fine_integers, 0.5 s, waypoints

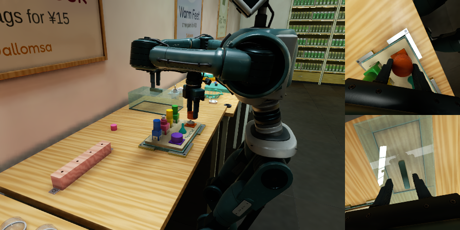R 507 -270 993, 1 0 -100, -17 -98 0, 46. L 256 -40 932, 0 -2 -100, -63 78 -2, 44. Base. Camera 105 875 1283, 24 -90 -36, -97 -26 1
50699,-26978,99314,31292,-2724,105,4646,25620,-4038,93238,10420,-29626,262,4378,0,0,0

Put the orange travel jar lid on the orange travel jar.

50695,-26984,99339,31295,-2731,105,4646,26183,-4059,90596,13436,-28333,22,4004,-10,14,0
